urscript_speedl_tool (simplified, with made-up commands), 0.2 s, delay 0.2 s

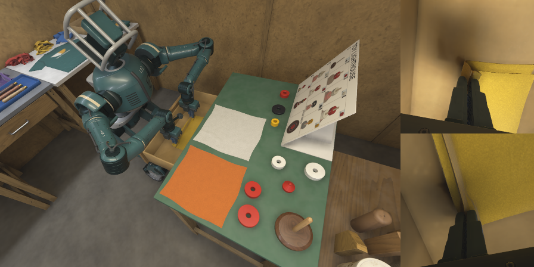R -248 822 583, 0 100 0, 88 0 -47, 2. L -157 822 766, 0 100 0, 88 0 -47, 3. Base. Camera 1506, -10 79 60, 99 13 0

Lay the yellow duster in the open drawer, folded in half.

right: speedl(in_tool([-0.002, -0.048, -0.018, 0.00, 0.00, 0.00]), a=5)
right: rq_move(248)
left: speedl(in_tool([0.002, -0.048, -0.017, 0.00, 0.00, 0.00]), a=5)
left: rq_move(247)
set_base([0.000, 0.000, 0.00])
